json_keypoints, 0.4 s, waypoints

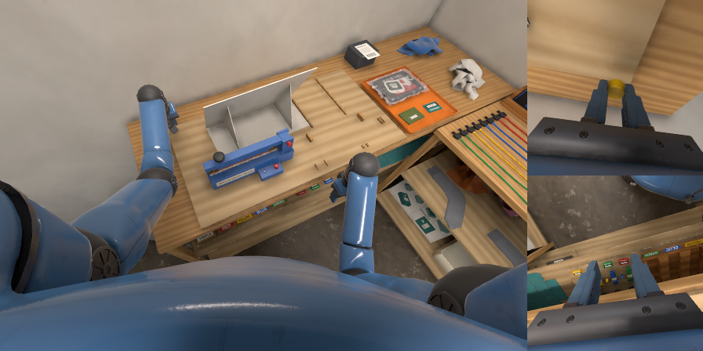R 426 -245 837, 0 0 -100, -41 91 0, 45. L 680 445 874, 32 16 -93, -50 86 -2, 24. Base. Camera 94 6 1592, 46 4 -89, 9 -100 0
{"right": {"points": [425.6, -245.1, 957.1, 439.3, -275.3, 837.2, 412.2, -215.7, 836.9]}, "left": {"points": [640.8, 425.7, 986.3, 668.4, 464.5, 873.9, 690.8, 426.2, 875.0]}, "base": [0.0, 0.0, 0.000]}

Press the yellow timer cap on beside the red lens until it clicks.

{"right": {"points": [425.2, -245.2, 957.2, 439.0, -275.1, 837.3, 412.0, -216.0, 837.1]}, "left": {"points": [537.2, 314.0, 1043.8, 596.8, 341.9, 943.0, 606.1, 324.4, 945.6]}}
